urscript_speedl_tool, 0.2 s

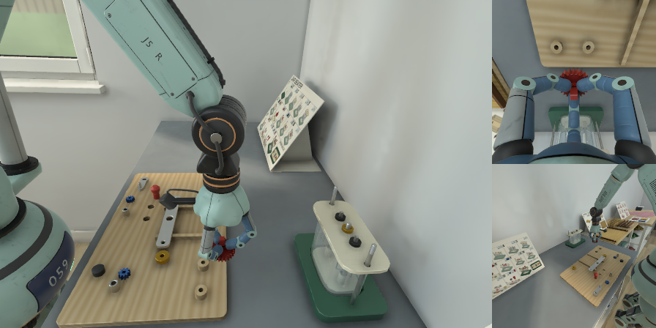R -30 391 357, 0 100 0, 43 0 90, 11, tips 0 -13 131, 12 7 131, -12 7 131. Base. Camera 492, 2 49 87, 100 -4 0

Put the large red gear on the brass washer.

speedl(in_tool([-0.190, 0.121, -0.083, 0.00, 0.00, 0.00]), a=5)
rq_move(255)
set_thumb([0.000, 0.000, 0.000])
set_index([0.000, 0.000, 0.000])
set_middle([0.000, 0.000, 0.000])
set_base([0.000, 0.000, 0.00])
